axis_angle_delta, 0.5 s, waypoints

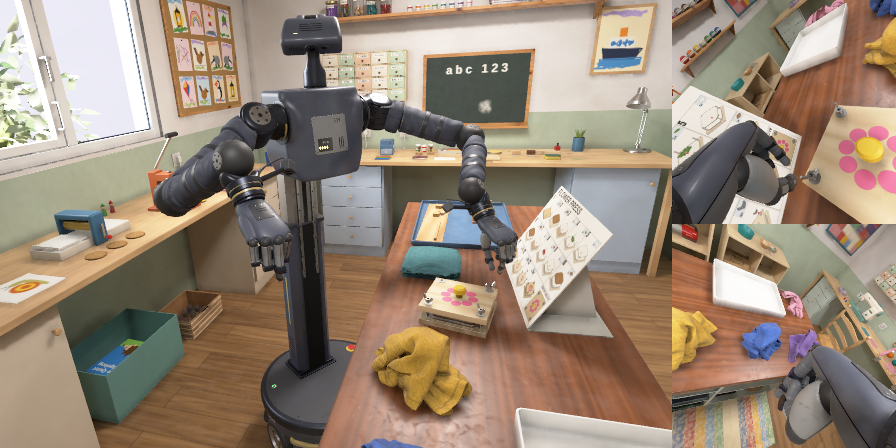R 578 -446 294, 0 -1 -100, 100 0 0, 0, tips 21 44 80, 17 48 125, 6 43 74, -10 40 66, -22 39 60. L 607 179 119, 10 -1 -100, -98 17 -10, 4, tips 15 -33 124, 16 -61 126, 6 -43 74, -10 -40 66, -21 -39 59. Base. Camera 1200 -746 629, -77 54 -34, 58 81 -5

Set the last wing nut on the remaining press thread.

right position: 0.0 0.0 0.0; rotation: 0.49 -0.40 0.77 0.4; thumb: 0.0 0.0 0.0; index: 0.0 0.0 0.0; middle: 0.0 0.0 0.0; ring: 0.0 -0.1 0.1; little: 0.0 0.0 0.0
left position: 0.0 0.0 2.8; rotation: 0.15 0.98 -0.13 0.1; gripper: 0.4; thumb: 0.0 0.0 0.0; index: 0.1 0.1 0.0; middle: 0.0 0.0 0.0; ring: 0.0 0.0 -0.1; little: 0.0 0.0 0.0
base: 0.0 0.0 0.0
